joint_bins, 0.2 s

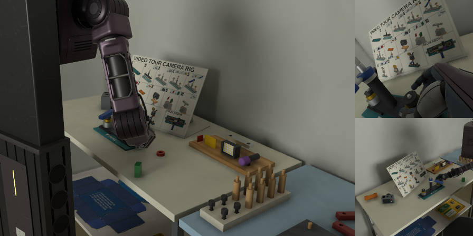R joints -13 26 -32 89 140 -15 -52, 335 -13 64, 10 93 -34, 99 -11 0, 24, tips 13 14 104, 13 64 105, 5 37 62, -8 34 55, -18 32 50. Torso joints 764. Base. Camera -731 -972 636, 77 54 -34, 58 -81 3

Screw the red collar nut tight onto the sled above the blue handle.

124 140 131 140 130 129 135 89 128 126 128 128 131 128 128 128 128 128 128 128 128 128 128 128 128 128 128
